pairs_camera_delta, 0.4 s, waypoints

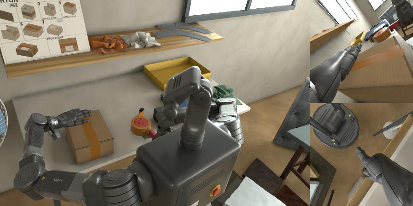R 66 243 1332, 44 48 76, -72 69 -1, 0, tips 67 94 80, 22 43 72, 5 40 69, -12 40 70, -29 47 80. L -376 129 1258, 19 55 81, -64 69 -33, 30, tips 56 -104 74, 27 -143 97, 4 -153 102, -17 -142 101, -40 -123 85. Base. Camera 1805, 10 -80 -60

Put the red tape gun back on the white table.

R: position x=-1 y=+11 z=+12 rotation rx=+3.4 ry=+0.2 rz=+0.3 thumb thumb_x=-3 thumb_y=+1 thumb_z=+0 index index_x=+0 index_y=+1 index_z=-2 middle middle_x=+0 middle_y=+1 middle_z=-5 ring ring_x=-1 ring_y=+1 ring_z=-4 little little_x=+0 little_y=-1 little_z=-3 | L: position x=+0 y=+0 z=+0 thumb thumb_x=-1 thumb_y=+0 thumb_z=+0 index index_x=+0 index_y=+1 index_z=+1 middle middle_x=+0 middle_y=+0 middle_z=+0 ring ring_x=-1 ring_y=-3 ring_z=-4 little little_x=+0 little_y=+0 little_z=+0 | base forward=+0 left=+0 turn_left=+0.0
